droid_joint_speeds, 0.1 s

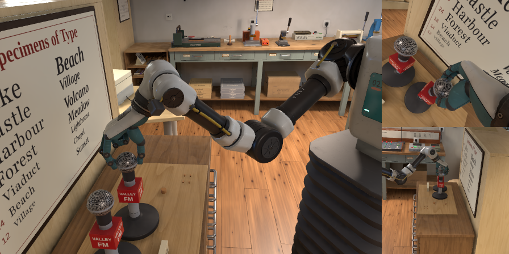R joints 54 -5 79 -14 -97 12, 639 -221 215, 0 0 -100, 96 -26 0, 44, tips 15 14 125, 24 73 126, 6 73 126, -10 40 60, -21 40 55. Torso joints 433. Base. Camera 717 385 597, -35 -82 -45, -92 40 -3

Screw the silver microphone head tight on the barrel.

[0.31, -0.22, -0.89, -1.11, -0.28, 1.95, 0.70, 0.000, 0.000, 0.000, 0.000, 0.000, 0.000, 0.000, 0.000, 0.000, 0.001, 0.009, -0.012, -0.003, 0.008, -0.010, 0.000, 0.000, 0.000, 0.00]
